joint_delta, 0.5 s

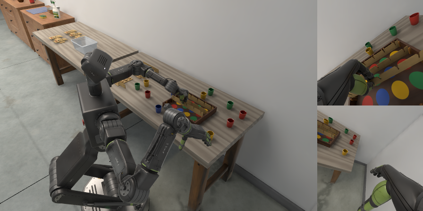R joints -11 86 56 116 91 -98 22, 349 -431 292, 0 0 -100, 100 0 0, 96, tips 15 -12 123, 21 106 124, 4 106 125, -13 107 122, -28 104 102. L joints 89 24 -96 89 45 -83 96, 602 108 71, 12 2 -99, -90 -41 -11, 0, tips 13 -38 124, 22 -50 125, 6 -51 126, -11 -43 56, -22 -42 51. Torso joints 337. Base. Camera -30 -977 1012, 29 73 -62, 93 -38 0

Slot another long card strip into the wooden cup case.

L481509484504481531528500t504485495i499507496m499508496r500500500l500500500 B500500500
